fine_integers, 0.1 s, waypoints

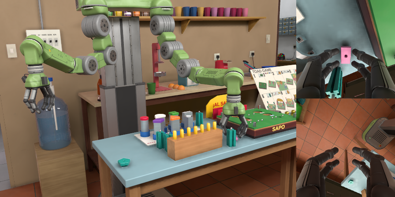R 310 -525 1001, 0 0 -100, -58 82 0, 34, tips 19 -25 146, 18 25 146, -18 25 146, -18 -25 146. L 619 238 829, 1 1 -100, 51 86 1, 32, tips 18 24 147, 18 -24 147, -18 -24 147, -18 24 147. Base. Camera 1460 -588 1236, -88 43 -20, 45 89 -5
30963,-52484,100125,-9486,29920,37,3402,1870,-2500,14607,1842,2502,14608,-1843,2484,14615,-1843,-2536,14617,61895,23769,82924,8238,30265,114,3166,1832,2357,14668,1842,-2409,14661,-1842,-2386,14664,-1842,2395,14673,0,0,0

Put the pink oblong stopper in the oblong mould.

30976,-52514,100102,-9486,29963,56,3401,1871,-2509,14606,1842,2513,14602,-1842,2462,14607,-1842,-2546,14612,61793,23766,81845,8233,30262,114,2334,1832,1857,14668,1842,-1909,14661,-1842,-1887,14664,-1842,1895,14673,-52,-29,1
